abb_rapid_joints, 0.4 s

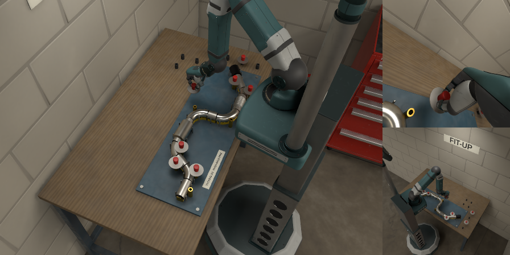R joints 11 47 134 -39 0, 475 -63 1003, 1 -1 -100, 98 -18 1, 7, tips 15 31 124, 15 62 125, 7 45 63. Torso joints 880. Base. Camera -145 854 2162, 34 -49 -80, -82 -57 0
MoveAbsJ [10.7,47.5,133.9,-39.0,-0.3], vmax, fine, tool0;
g_MoveTo 7.4;
Set_thumb [15.1,31.0,124.2];
Set_index [15.3,61.7,125.4];
Set_middle [6.8,45.3,63.3];
Set_torso [880.3];
Set_base [0.0,0.0,0.0];

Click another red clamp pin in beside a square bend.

MoveAbsJ [6.5,47.2,139.5,-43.9,0.1], vmax, fine, tool0;
g_MoveTo 0.0;
Set_thumb [16.3,45.7,119.4];
Set_index [17.6,47.2,120.7];
Set_middle [6.8,45.3,63.2];
Set_base [-0.1,0.0,0.0];
